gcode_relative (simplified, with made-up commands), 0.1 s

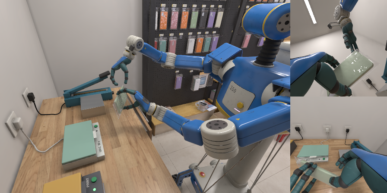R 681 -204 223, -4 53 -84, 93 -29 -23, 39, tips 16 20 124, 21 74 125, 4 73 125. L 682 -115 165, 93 -30 -23, -22 7 -97, 74, tips 15 -1 125, 21 -90 126, 4 -91 125. Base. Camera 696 537 567, -17 -84 -51, -98 19 1

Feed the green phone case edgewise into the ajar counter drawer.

T1 G91 G1 X0.1 Y5.4 Z-8.4 A0.0 B0.0 C0.0 S29.6
T2 G91 G1 X0.0 Y0.0 Z0.0 A0.0 B0.0 C0.0 S59.5
